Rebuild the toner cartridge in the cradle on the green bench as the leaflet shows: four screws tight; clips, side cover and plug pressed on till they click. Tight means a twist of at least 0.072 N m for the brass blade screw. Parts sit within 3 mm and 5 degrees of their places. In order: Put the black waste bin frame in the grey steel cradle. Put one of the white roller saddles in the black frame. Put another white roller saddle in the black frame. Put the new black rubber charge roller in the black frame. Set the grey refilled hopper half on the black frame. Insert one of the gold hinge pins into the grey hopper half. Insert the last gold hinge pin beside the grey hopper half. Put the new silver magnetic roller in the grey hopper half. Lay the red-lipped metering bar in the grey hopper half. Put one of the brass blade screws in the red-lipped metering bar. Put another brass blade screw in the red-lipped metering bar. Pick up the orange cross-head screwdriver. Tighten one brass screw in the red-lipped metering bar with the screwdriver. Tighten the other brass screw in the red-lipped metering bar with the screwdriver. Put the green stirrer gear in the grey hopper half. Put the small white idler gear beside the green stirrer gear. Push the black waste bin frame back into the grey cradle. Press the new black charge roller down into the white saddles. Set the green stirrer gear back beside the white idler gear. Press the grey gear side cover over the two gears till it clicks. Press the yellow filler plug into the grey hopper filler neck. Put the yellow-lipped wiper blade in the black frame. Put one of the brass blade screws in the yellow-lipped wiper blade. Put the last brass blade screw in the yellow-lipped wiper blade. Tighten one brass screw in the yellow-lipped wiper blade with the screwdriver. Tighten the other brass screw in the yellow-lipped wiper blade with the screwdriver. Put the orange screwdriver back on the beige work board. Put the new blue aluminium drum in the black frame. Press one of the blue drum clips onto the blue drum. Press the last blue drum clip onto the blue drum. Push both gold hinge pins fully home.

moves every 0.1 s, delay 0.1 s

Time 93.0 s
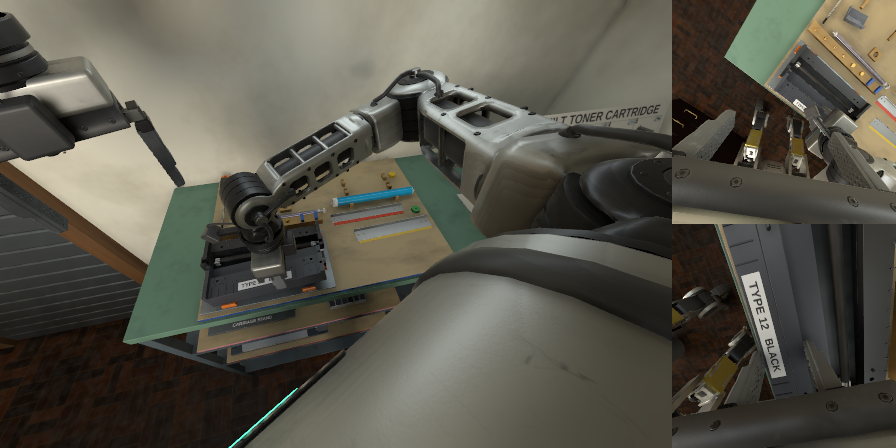C552 R471610302500600501478499598045e532540338 L438549295500600500579500561110e396509239 E462551

hold
R500497500
R500496500
hold
R500498500
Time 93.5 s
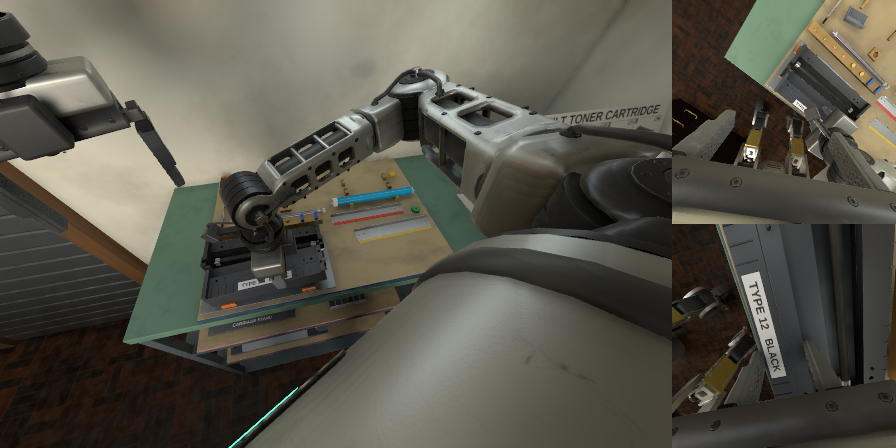C552 R471609302500600500478500598045e532540338 L438549295500600500579500561110e396509238 E462551

hold
hold
R500499500500500501500
R499498500499500503500
R499496500498500505500
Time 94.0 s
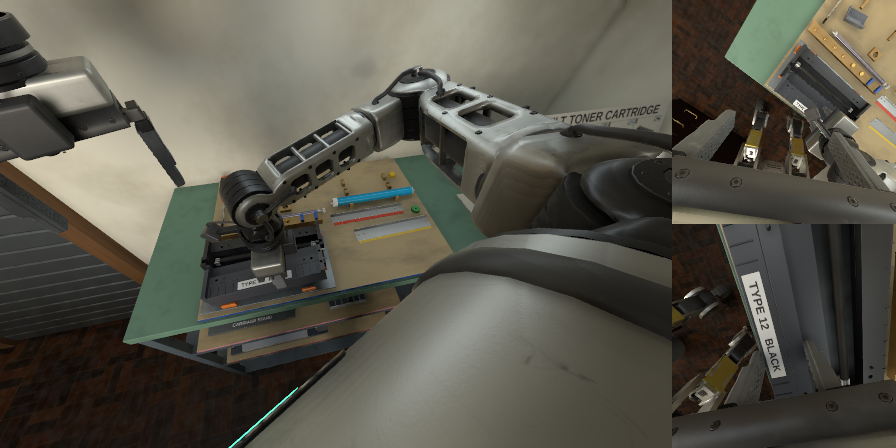C552 R471609302499600500478500598045e533540338 L438549295500600500579500561110e396509238 E462551

R499495500498500505500
R499496499499500505500
R499500500
R500503500
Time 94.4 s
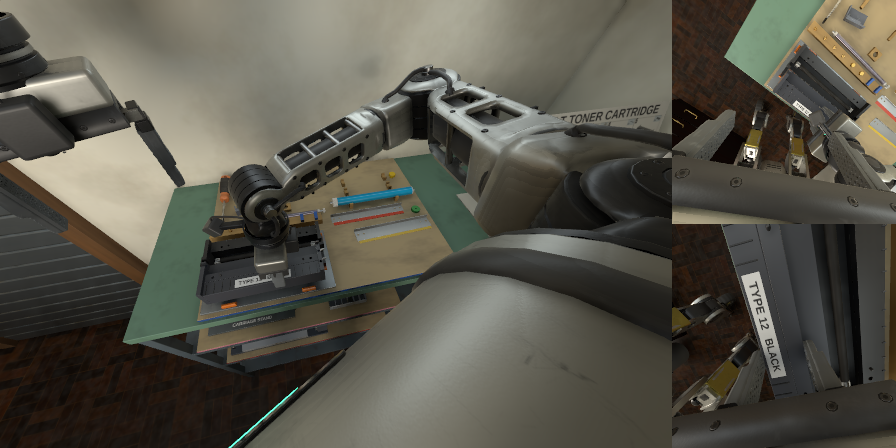C552 R471607302492600498478500598045e537540339 L438549295500600500579500561110e396509238 E462551

R500505500
R500505499
R500505500
R500505500
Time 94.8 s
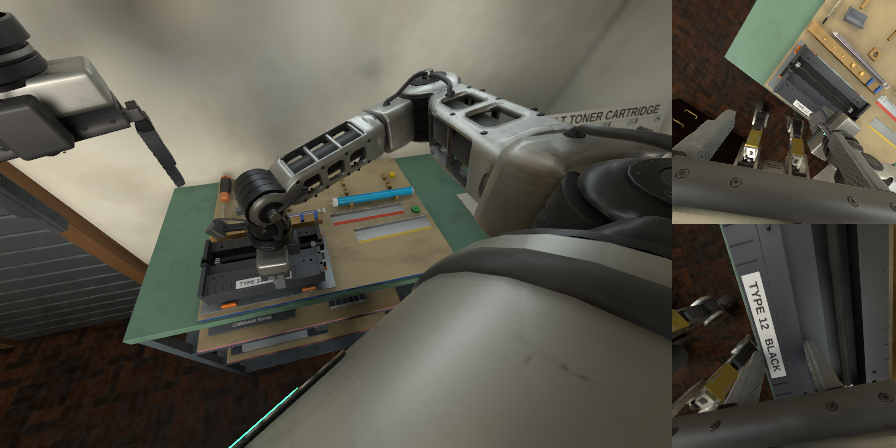C552 R471610301492600498478500598045e536541338 L438549295500600500579500561110e396509238 E462551

R500505500
R500505500
R500505500
R500504500
